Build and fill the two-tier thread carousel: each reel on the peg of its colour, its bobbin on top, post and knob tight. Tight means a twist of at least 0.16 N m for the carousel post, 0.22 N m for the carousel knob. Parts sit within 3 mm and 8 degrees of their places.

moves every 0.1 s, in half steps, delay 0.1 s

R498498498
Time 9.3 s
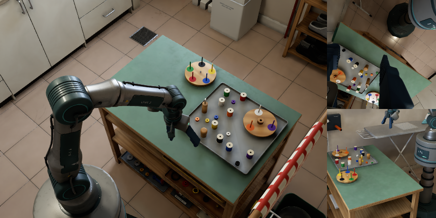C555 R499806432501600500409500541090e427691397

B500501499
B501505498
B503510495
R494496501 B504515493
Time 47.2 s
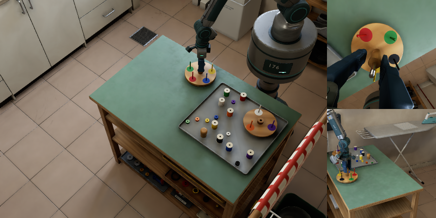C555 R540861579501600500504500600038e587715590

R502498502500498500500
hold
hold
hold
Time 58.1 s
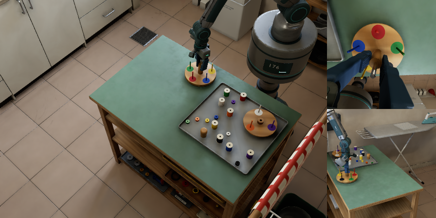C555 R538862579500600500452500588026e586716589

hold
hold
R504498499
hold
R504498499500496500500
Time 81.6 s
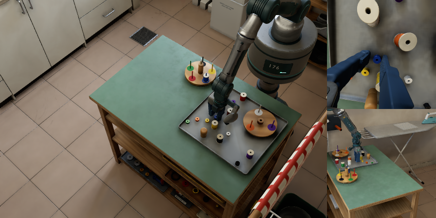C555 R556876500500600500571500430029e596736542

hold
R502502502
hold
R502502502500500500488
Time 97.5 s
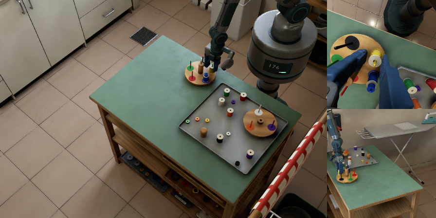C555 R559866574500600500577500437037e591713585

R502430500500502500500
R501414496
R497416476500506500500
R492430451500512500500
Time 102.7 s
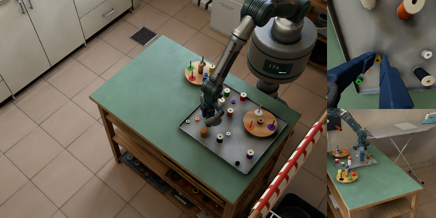C555 R544872497500600500543500410017e591740543

R517456593
R518464598
R519468602
R519468602
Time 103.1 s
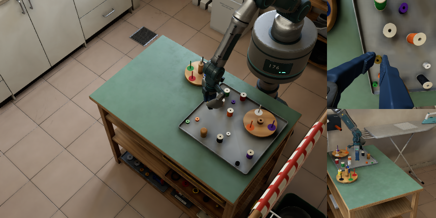C555 R547864517500600499543499410017e593727554

R519468602
R519468602
R519468602
R519468602
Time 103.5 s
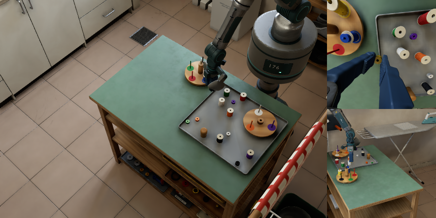C555 R551857539500600499544499410017e596716567

R519468602
R519468602
R518474598
R517482593
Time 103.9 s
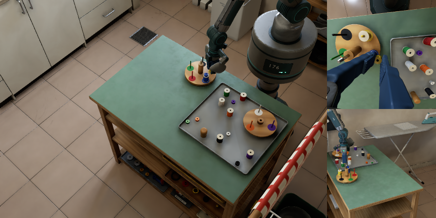C555 R554851560500600499544499410017e600707580

R513498573
R511512553
R506520529
R504518511
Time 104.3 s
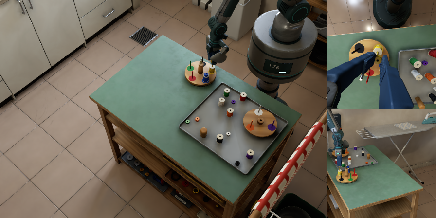C555 R557852574500600500543500410017e601705588

R502510502
R502504500
hold
hold
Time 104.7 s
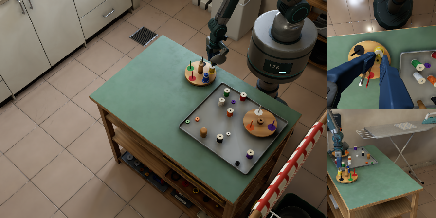C555 R557854575500600500544500410017e599706588

hold
R500500502
R500506502
R502512502
R502514502
R504516501
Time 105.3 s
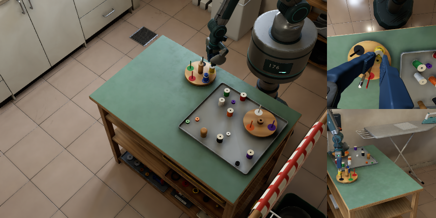C555 R556856575500600500543500410017e598707588

R502518500
R502526500498500500500
R502532502
R502534502
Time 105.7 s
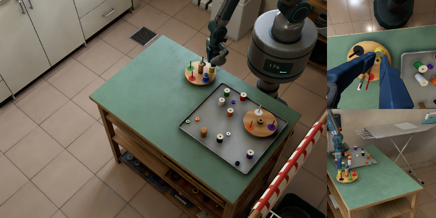C555 R557857575500600501543501410017e596708587

R502536502
R502536502
R500510502
R500498502
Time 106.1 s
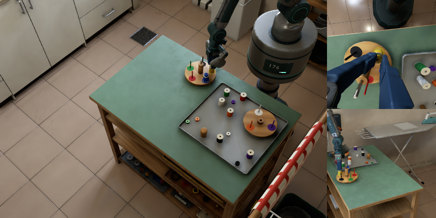C555 R557861575501600500543500410013e594710586

hold
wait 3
R502498502500500500514
hold
hold
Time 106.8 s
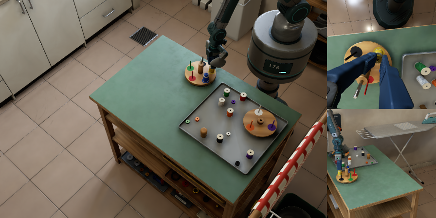C555 R557861575500600500543500410013e594710587

hold
hold
hold
R502494500
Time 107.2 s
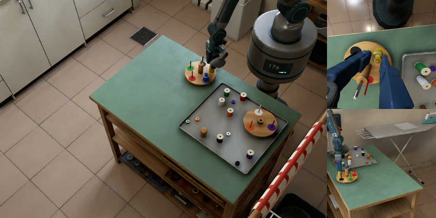C555 R557861575501600500543500410027e594710586

R502490500
R502476498
R502460491
R503458467500498502500
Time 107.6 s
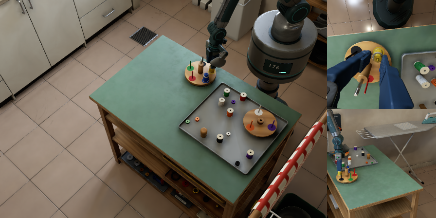C555 R557859574500600500543500410027e595709587

R503466436500498500503
R502482410500498500500
R501494396500498500504
R502500389500496500500
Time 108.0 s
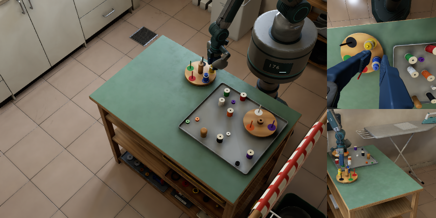C555 R557852562500600500544500410030e601706581

R502502389
R502502389
R502502389498498500503
R502502389
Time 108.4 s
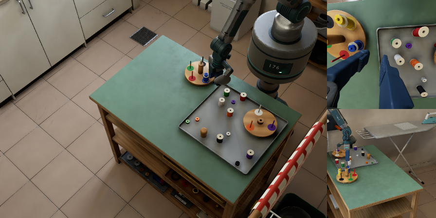C555 R557853538500600501546501411031e602711568

R504502389498498498500
R502502389496496499500
R502502389496496501503
R502502389
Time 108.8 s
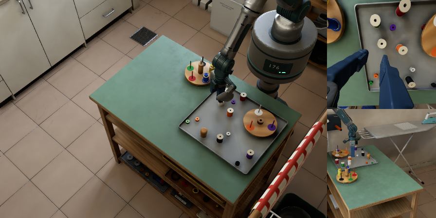C555 R557854514500600501548501412034e602718556

R502502387498498500500
R502502387
R502502389498498500503
R503504393
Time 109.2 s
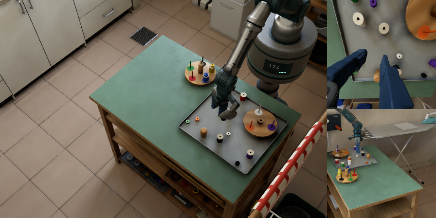C555 R557855489500600501549501413037e603727544

R502510400498496500500
R502522418
R503530442
R502528471
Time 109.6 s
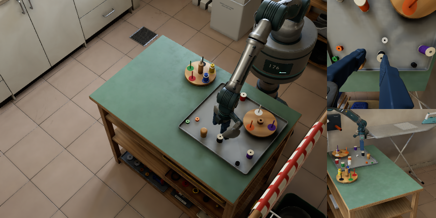C555 R557858468500600501551501414040e603741532

R500520492
R502512502
R502504502
hold
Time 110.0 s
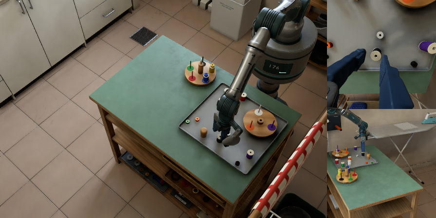C555 R557863464500600500551500414040e602746530

hold
hold
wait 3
R502514502
R502530502500498500497
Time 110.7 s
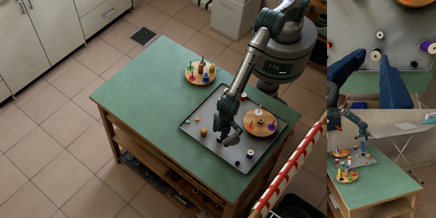C555 R557863464500600500551500414040e602746530

R502532502
R502522502
R502512502
R501508504
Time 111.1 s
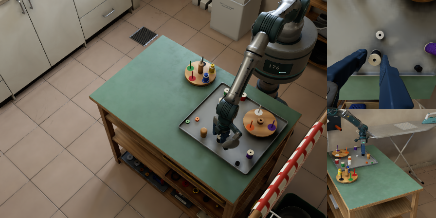C555 R557870464500600500552500414037e601750528

hold
hold
hold
R502498502500500502486
hold
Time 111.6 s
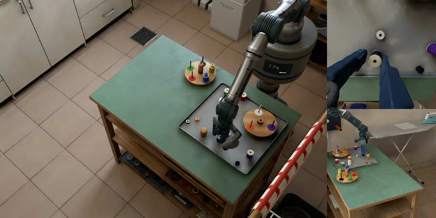C555 R557871464500600500552500414037e601751528

hold
hold
R502496502
hold
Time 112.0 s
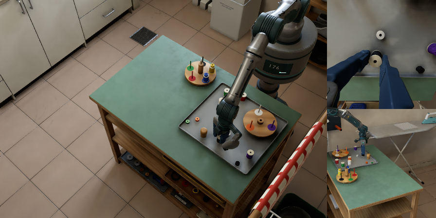C555 R557871464499600500552501414029e601751528

hold
R502496502500500500490
hold
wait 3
R502480510
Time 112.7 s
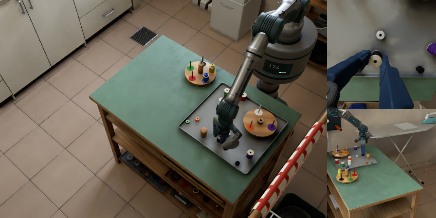C555 R557871464500600500552501414029e601751528

R502460520
R498448549
R495450576
R493456595
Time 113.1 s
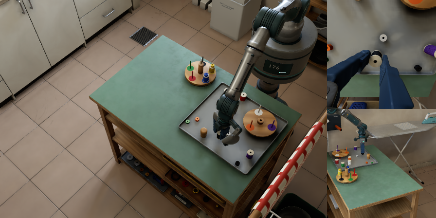C555 R556865469499600500552500414029e602744532

R494462601
R495464605
R493464606
R493464606
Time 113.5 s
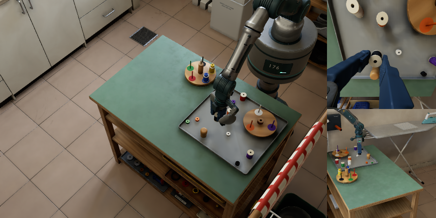C555 R554857490499600499552500414029e601728544

R493466606
R493466606
R493464606
R493464606
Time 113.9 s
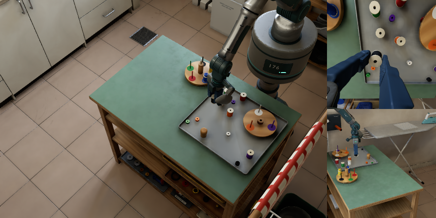C555 R552850513499600499552500414029e602717557

R493464606
R492466604
R492466604
R493466606
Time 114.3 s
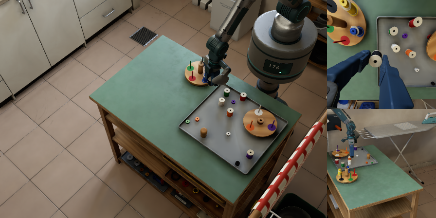C555 R550843535499600499552500414029e604708571

R491466606500502500500
R491470608
R491476608502500500500
R492486610
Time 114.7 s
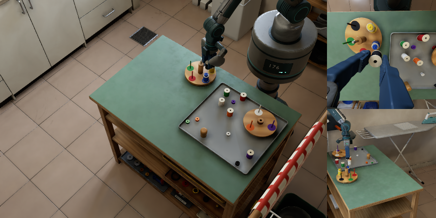C555 R548836557499600499551499414029e607702584

R491496608
R492516600
R495536587
R496550560
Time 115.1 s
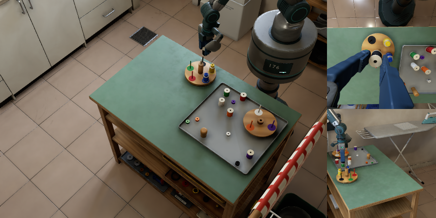C555 R546836580500600499551499414029e607700594

R499552533
R501542514
R501526506
R502510502
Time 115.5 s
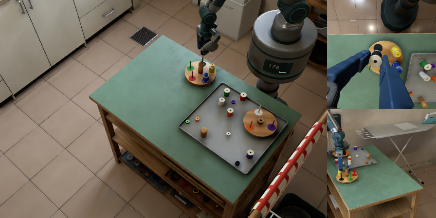C555 R546847588500600500551500414029e599705597

R502502502
hold
hold
R502498500
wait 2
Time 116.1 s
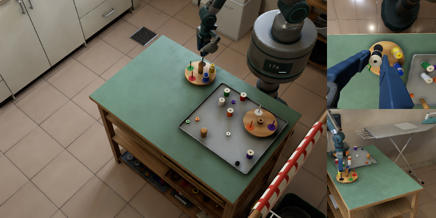C555 R546849588500600500551500414029e598705596

hold
R502502502
R502506502
R502510502
R502514502
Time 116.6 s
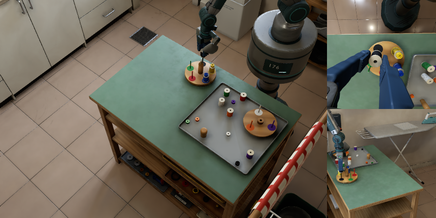C555 R545850588500600500551500414029e597706596

R502516502
R502520502
R502530500
R504540501
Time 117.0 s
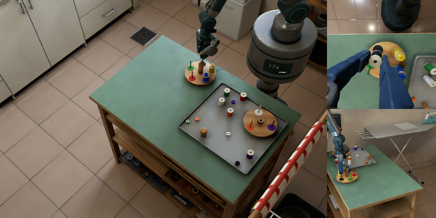C555 R545854588500600500551500414029e594708596

R502546502
R502544502
R502532502
R502518502
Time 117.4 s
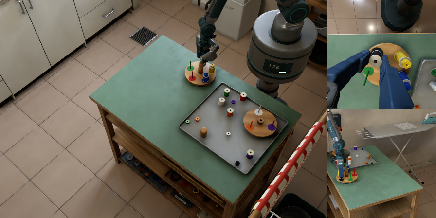C555 R545864588500600500551500414029e587714595

R502510502
R502506500
hold
hold
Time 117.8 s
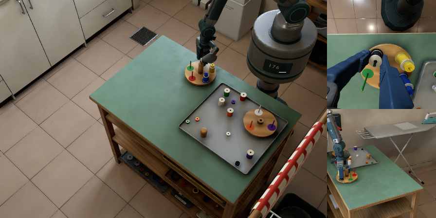C555 R545867588500600500551500414029e585716594

hold
R502500502500500500510
R502500502500500500508
hold
R502498502
hold
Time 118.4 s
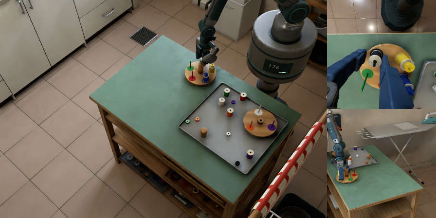C555 R545867588500600500551500414037e585716594

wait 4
R502496500
R504490499
R504472499
R502452502
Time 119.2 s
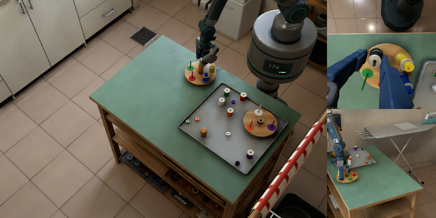C555 R546866588500600500551500414037e585716594

R502430502
R504414497
R505406476500498498500
R511410453500494498500
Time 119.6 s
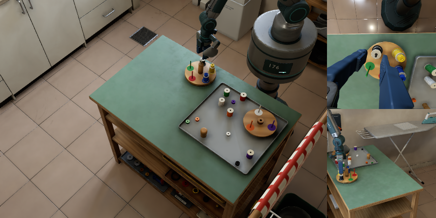C555 R546853588499600500551500414037e595707596

R515432425500494500500
R520454406500494500500
R523476393500494498500
R524492389500494498500
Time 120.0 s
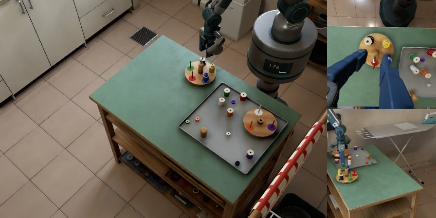C555 R549838573499600500554501416037e607701591

R524504389498494498500
R524510389498494500503
R524512389498494500500
R526514389498494500500
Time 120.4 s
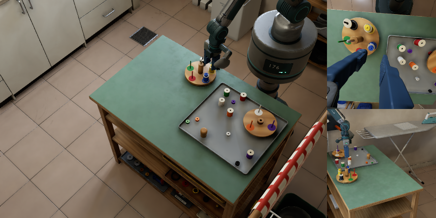C555 R553838549500600501558501419037e608703579

R525516391498496498500
R525518391498496498500
R524518389498494500500
R524518389498494500500
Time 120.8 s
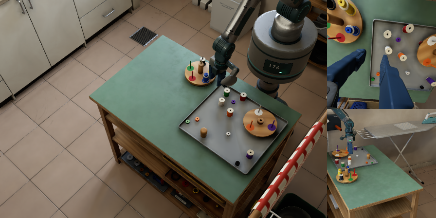C555 R558841526500600501561501421040e608708567

R524516389498496500500
R525516391498496500500
R525518391498494500500
R524518389
